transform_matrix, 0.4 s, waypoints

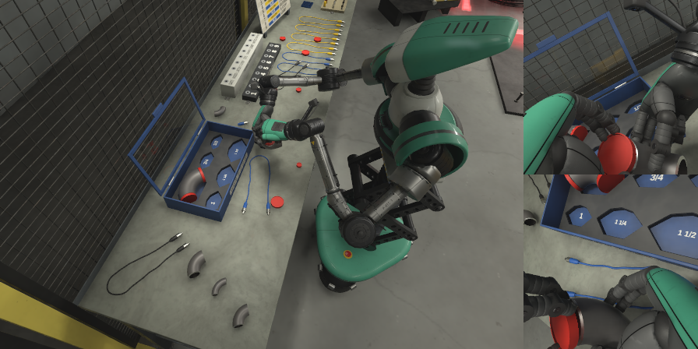R 510 22 141, -48 82 -32, 72 15 -68, 40, tips 15 19 124, 23 74 125, 5 75 125, -10 43 56, -22 42 51. L 513 50 192, 16 -30 -94, -93 28 -25, 41, tips 15 -18 124, 24 -74 126, 6 -74 125, -10 -43 56, -22 -42 51. Base. Camera 511 830 1020, 2 -60 -80, -100 -4 0
right matrix: 0.509 0.716 -0.478 0.510 0.558 0.148 0.816 0.022 0.655 -0.683 -0.324 0.141; gripper: 0.040; thumb: 0.015 0.019 0.124; index: 0.023 0.074 0.125; middle: 0.005 0.075 0.125; ring: -0.010 0.043 0.056; little: -0.022 0.042 0.051
left matrix: -0.334 -0.929 0.162 0.513 -0.913 0.276 -0.299 0.050 0.233 -0.248 -0.940 0.192; gripper: 0.041; thumb: 0.015 -0.018 0.124; index: 0.024 -0.074 0.126; middle: 0.006 -0.074 0.125; ring: -0.010 -0.043 0.056; little: -0.022 -0.042 0.051
base: 0.000 0.000 0.000

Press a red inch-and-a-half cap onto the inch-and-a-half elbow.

right matrix: 0.510 0.715 -0.478 0.510 0.559 0.148 0.816 0.022 0.654 -0.683 -0.324 0.142; gripper: 0.025; thumb: 0.020 0.058 0.111; index: 0.022 0.053 0.120; middle: 0.006 0.055 0.117; little: -0.022 0.042 0.050
left matrix: -0.335 -0.927 0.171 0.513 -0.916 0.278 -0.290 0.052 0.221 -0.254 -0.942 0.197; gripper: 0.027; thumb: 0.016 -0.032 0.122; index: 0.023 -0.067 0.124; middle: 0.006 -0.066 0.123
